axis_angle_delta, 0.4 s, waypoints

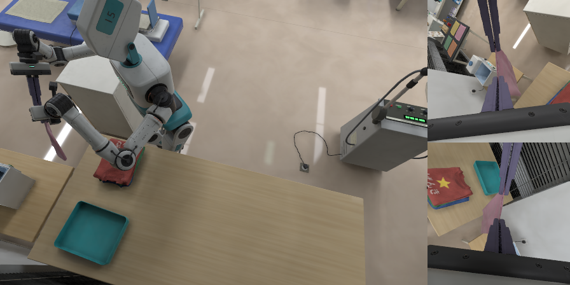R 502 -44 1226, 44 53 -73, 86 0 52, 3. L 506 56 1224, 43 -56 -71, -86 0 -52, 3. Base. Camera 280 898 2100, -29 -35 -89, -81 59 2

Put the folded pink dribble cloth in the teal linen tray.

right position: 0.2 0.2 -0.1; rotation: -0.36 0.61 -0.71 0.2; gripper: 0.0
left position: 0.3 0.2 -0.1; rotation: -0.15 0.95 -0.27 0.1; gripper: 0.0
base: 2.3 0.2 8.3
